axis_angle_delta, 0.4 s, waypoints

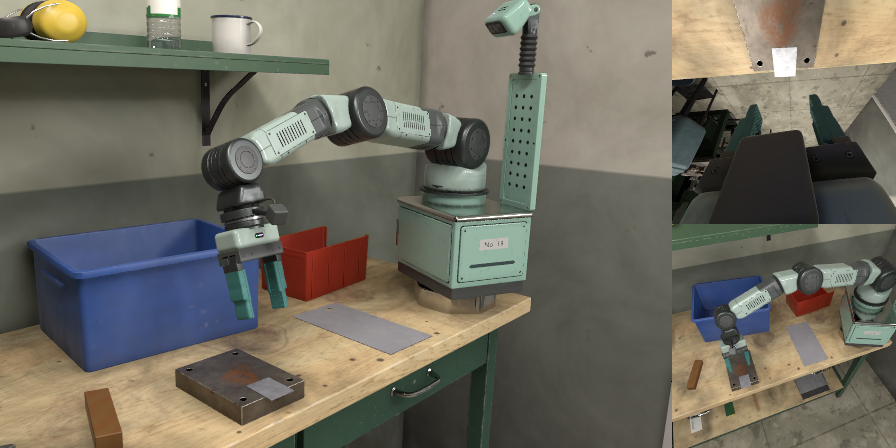R 584 332 168, -13 29 -95, -87 -50 -4, 67. Camera 863 1242 505, -39 -89 -21, -92 40 2

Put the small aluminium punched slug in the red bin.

position: -1.6 3.4 -7.8; rotation: 0.20 0.36 -0.91 8.8
